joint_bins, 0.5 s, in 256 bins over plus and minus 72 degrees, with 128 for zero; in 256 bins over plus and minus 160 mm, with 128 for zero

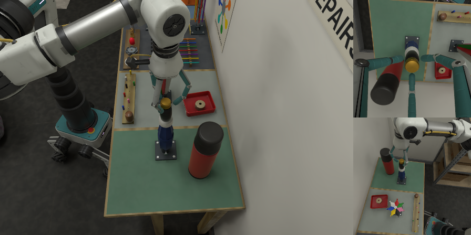R joints 121 35 -97 79 111 -103 -39, 649 -222 335, 0 0 -100, 9 100 0, 45, tips 0 -29 199, 25 14 200, -25 14 199. Torso joints 324. Base. Camera 788 -625 911, -13 53 -84, 95 30 4

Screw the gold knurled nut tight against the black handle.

122 129 138 129 122 123 23 65 128 128 128 128 128 128 128 128 128 128 128 128 128
